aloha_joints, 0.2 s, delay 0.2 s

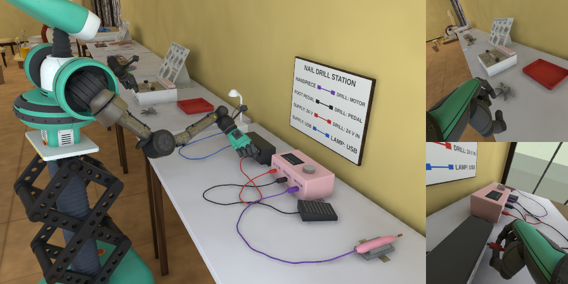R joints 42 17 -21 69 -23 -97 117, 607 -382 29, 36 -20 -91, -25 -96 11, 1, tips 18 34 107, 18 56 108, 7 44 63, -10 43 56, -22 42 51. L joints 11 38 2 131 10 -101 84, 473 346 172, 39 -17 -91, -43 -90 -2, 16, tips 17 -25 106, 17 -69 107, 6 -43 74, -10 -40 66, -22 -39 60. Torso joints 263. Base. Camera -308 -1318 686, 55 73 -41, 79 -61 -1
[0.197, 0.665, 0.042, 2.294, 0.175, -1.762, 1.465, 0.17, 0.017, -0.025, 0.106, 0.017, -0.069, 0.107, 0.006, -0.043, 0.074, -0.010, -0.040, 0.066, -0.022, -0.039, 0.060, 0.725, 0.305, -0.372, 1.201, -0.395, -1.688, 2.045, 0.01, 0.018, 0.034, 0.107, 0.018, 0.056, 0.108, 0.007, 0.044, 0.063, -0.010, 0.043, 0.056, -0.022, 0.042, 0.051, 0.263, 0.000, 0.000, 0.000]

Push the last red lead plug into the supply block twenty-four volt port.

[0.202, 0.665, 0.036, 2.289, 0.173, -1.763, 1.465, 0.17, 0.016, -0.024, 0.107, 0.017, -0.069, 0.107, 0.006, -0.043, 0.074, -0.010, -0.040, 0.066, -0.021, -0.039, 0.059, 0.811, 0.249, -0.364, 1.045, -0.430, -1.711, 2.127, 0.00, 0.020, 0.052, 0.096, 0.023, 0.037, 0.094, 0.007, 0.045, 0.063, -0.010, 0.043, 0.055, -0.021, 0.042, 0.051, 0.263, 0.000, 0.000, 0.001]
